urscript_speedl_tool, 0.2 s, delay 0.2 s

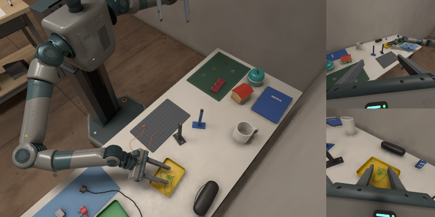R -25 946 275, 82 56 -14, -18 0 -98, 52. L 32 610 944, 8 47 -88, -95 -24 -22, 128. Camera 988, -3 83 56, 100 4 0

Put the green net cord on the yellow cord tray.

speedl(in_tool([0.097, -0.002, -0.195, -0.01, -0.01, 0.00]), a=5) # right
rq_move(10) # right
speedl(in_tool([0.000, 0.000, 0.000, 0.00, 0.00, 0.00]), a=5) # left
rq_move(0) # left
